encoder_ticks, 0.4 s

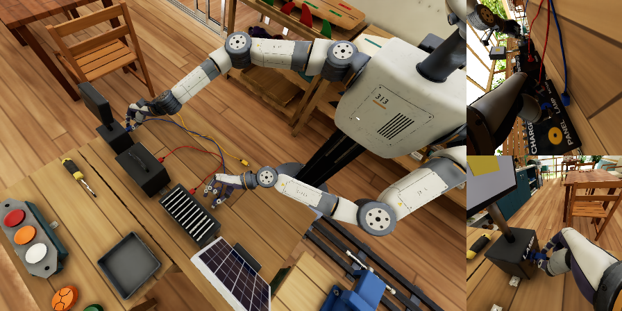R joints 67 66 -89 57 33 -38 136, 641 -709 57, 67 -4 -74, -3 -100 3, 3, tips 16 34 124, 16 61 125, 7 45 63, -10 43 56, -22 41 51. L joints 61 -10 -88 64 4 -37 -4, 618 -258 50, 85 0 -52, 0 100 -1, 17, tips 16 -24 124, 15 -70 125, 6 -43 74, -10 -40 66, -22 -39 60. Torso joints 717. Base. Camera 775 -95 791, -41 -27 -87, -68 73 9
2810,2798,1034,2696,2422,1614,3594,3,16,34,124,16,61,125,7,45,63,-10,43,56,-22,41,51,2741,1937,1048,2775,2097,1629,2006,17,16,-24,124,15,-70,125,6,-43,74,-10,-40,66,-22,-39,60,717,0,0,2048

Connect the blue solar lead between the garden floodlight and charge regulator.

2812,2776,1038,2669,2437,1615,3587,0,21,63,111,21,31,110,7,45,63,-11,43,55,-21,41,52,2742,1935,1047,2768,2100,1635,2005,17,16,-24,124,15,-70,125,6,-44,74,-10,-40,65,-21,-39,59,717,0,0,2048
